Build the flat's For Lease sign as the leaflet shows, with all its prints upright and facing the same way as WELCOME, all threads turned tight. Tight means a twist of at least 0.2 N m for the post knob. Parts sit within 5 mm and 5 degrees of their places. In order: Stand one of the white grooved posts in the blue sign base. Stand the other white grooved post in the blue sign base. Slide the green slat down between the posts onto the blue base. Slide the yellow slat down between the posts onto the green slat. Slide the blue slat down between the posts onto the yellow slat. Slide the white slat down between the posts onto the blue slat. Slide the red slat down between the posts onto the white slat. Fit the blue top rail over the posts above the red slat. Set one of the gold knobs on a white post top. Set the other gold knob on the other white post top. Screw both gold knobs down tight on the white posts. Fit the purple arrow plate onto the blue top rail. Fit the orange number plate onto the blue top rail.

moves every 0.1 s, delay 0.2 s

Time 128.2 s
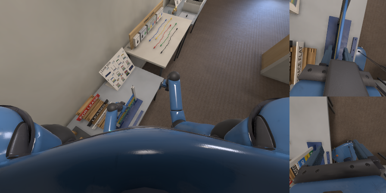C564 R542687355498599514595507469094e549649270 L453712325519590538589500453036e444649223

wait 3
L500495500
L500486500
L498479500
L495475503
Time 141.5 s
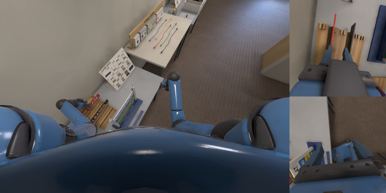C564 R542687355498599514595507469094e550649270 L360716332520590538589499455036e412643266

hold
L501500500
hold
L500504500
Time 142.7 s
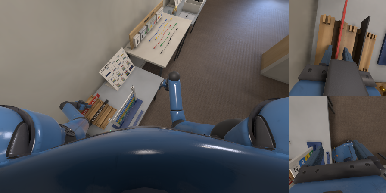C564 R542687355498599514595507469094e549649270 L357730332518591538589501455036e405639271

hold
hold
L501500499500500500464
hold
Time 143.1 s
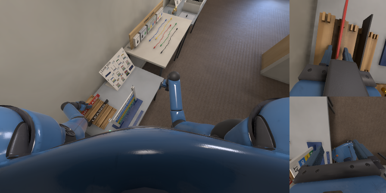C564 R542687355498599514595507469094e549649270 L357731332518591538589501455036e404638271

hold
hold
hold
hold
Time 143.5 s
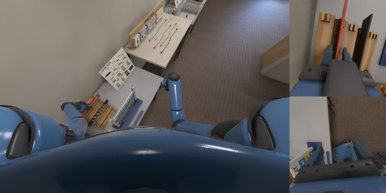C564 R542687355498599514595507469094e549649270 L357731332518591538589501455018e405639271

hold
hold
L499496500
L499487500
L501479500
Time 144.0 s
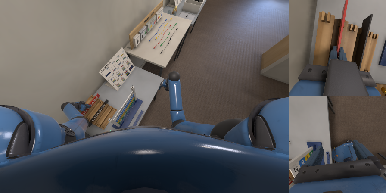C564 R542687355498599514595507469094e549649270 L357730332518591538589501455009e405639271

L503473500
L509470499
L520471498
L532472498
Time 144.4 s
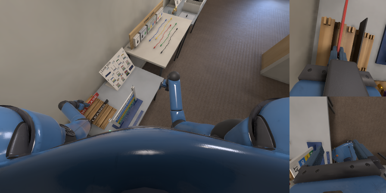C564 R542687355498599514595507469094e549649270 L358721332518591538590501455009e412643267

L542470498501501499500
L548469497
L551469496500501499500
L551469496
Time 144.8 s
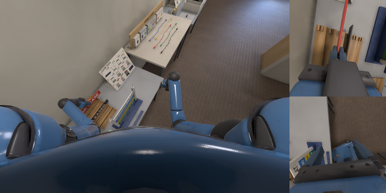C564 R542687355498599514595506469094e549649270 L373707331518591538589501455009e427649258

L551470497
L552471497
L552472497
L553473497
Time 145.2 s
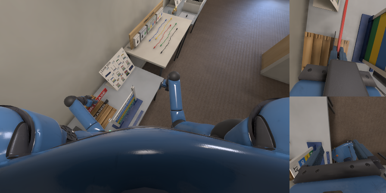C564 R542687355498599514595507469094e549649270 L395694330518591538589501455009e440651249

L553474496500501500500
L554475495
L554477495
L554478495
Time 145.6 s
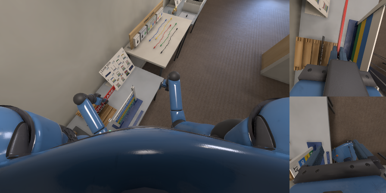C564 R542687355498599514595507469094e549649270 L418682329518591538589502454009e446651239

L553479494
L549482494500501498500
L540486495
L529492497
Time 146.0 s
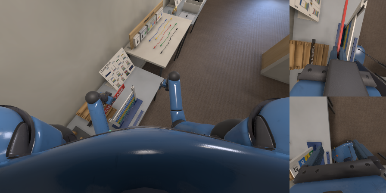C564 R542687355498599514595507469094e549649270 L441672326518591538589502454009e445650232

L517501498
L509506499
L503505500
hold
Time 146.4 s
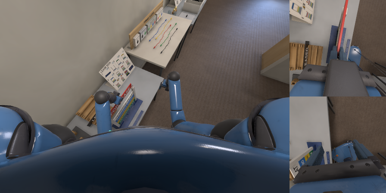C564 R542687355498599514595507469094e549649270 L452670325519591538589500454009e443650230

hold
hold
L500501500500500501500
L500504500
L500505500
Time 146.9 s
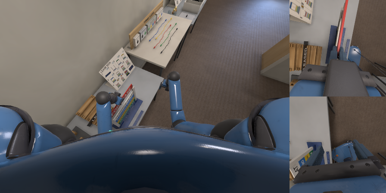C564 R542687355498599514595507469094e549649270 L453671325519591538589501454009e443650230

L500505500
L500505500
L500505499
L500505499
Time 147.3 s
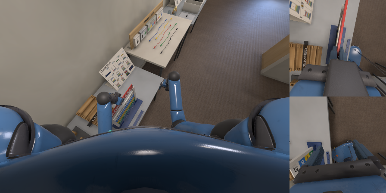C564 R542687355498599514595507469094e549649270 L453673325519591538589501454009e443650229

L500505500
L500503500
hold
hold
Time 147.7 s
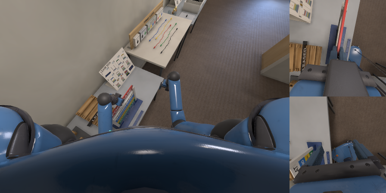C564 R542687355498599514595507469094e549649270 L453676325519591538589501454009e443650228

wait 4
L500499500
hold
hold
L500509500
L500518500
L500518499
